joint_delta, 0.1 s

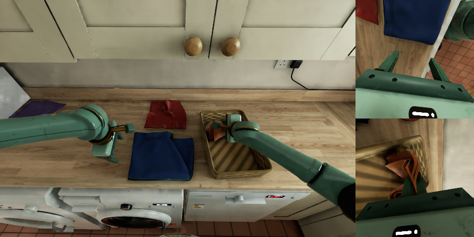R joints 36 38 -55 95 27 -63 -17, 569 -224 1065, 77 3 -64, 64 2 77, 10. L joints 74 55 -93 122 86 -90 8, 402 226 1117, 25 0 -97, -97 0 -25, 80. Torso joints 551. Base. Head 0 46. Camera 99 0 1590, 70 0 -72, 0 -100 0

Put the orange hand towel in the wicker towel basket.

R488509498519528475504495
